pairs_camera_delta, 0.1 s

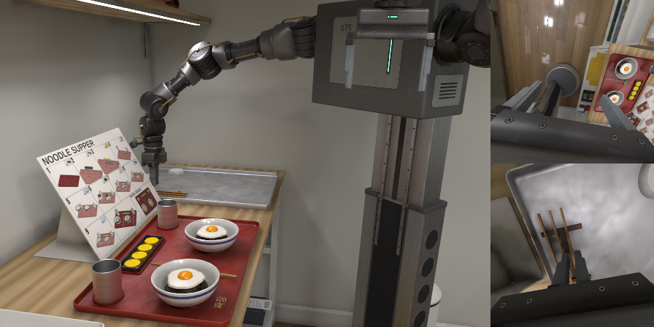R -332 67 1515, -2 96 27, 17 -26 95, 11. L 242 -141 721, -2 96 27, -97 -8 22, 110. Base. Camera 1324, 2 -96 -26

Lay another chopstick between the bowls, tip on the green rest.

R: position x=+11 y=+2 z=-3 | L: position x=+0 y=+0 z=+0 | base forward=+0 left=+0 turn_left=+0.0
